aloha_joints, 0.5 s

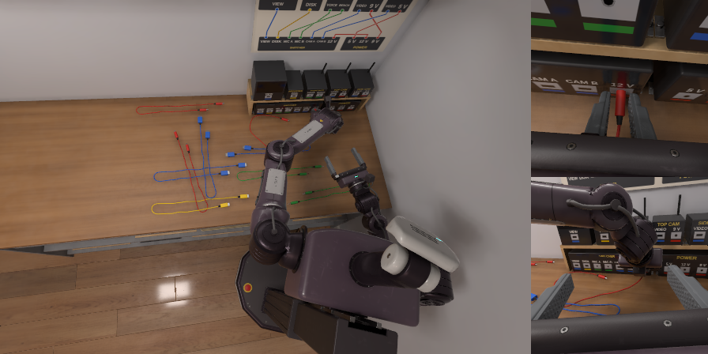R joints -12 20 -27 128 -4 -22 12, 489 0 190, 83 56 -9, 56 -83 0, 110. L joints 72 7 -86 45 -42 -47 125, 758 100 43, 67 24 -71, 34 -94 0, 21. Torso joints 642. Base. Camera -25 309 1149, 34 -4 -94, 22 -97 12
[1.256, 0.129, -1.496, 0.779, -0.724, -0.821, 2.180, 0.19, -0.204, 0.343, -0.479, 2.232, -0.065, -0.389, 0.218, 1.00, 0.642, 0.000, 0.000, 0.000]

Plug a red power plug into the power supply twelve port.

[1.261, 0.156, -1.460, 0.857, -0.793, -0.872, 2.217, 0.19, -0.219, 0.319, -0.459, 2.235, -0.089, -0.392, 0.204, 1.00, 0.642, 0.000, 0.000, 0.000]
